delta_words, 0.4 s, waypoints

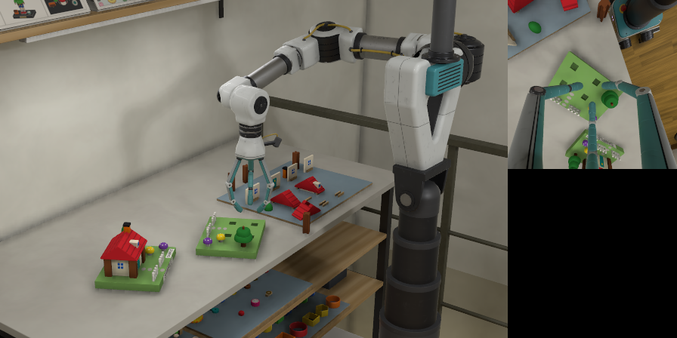R -10 893 1968, -1 100 0, -3 0 -100, 44, tips 0 -28 199, 25 14 200, -25 14 200. Base. Camera 1001, 0 37 93, 100 0 0

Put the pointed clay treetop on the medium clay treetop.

R right 47 down 26 away 168 tipaway 0 open 1t500499500i500500500m500500500 B500500500
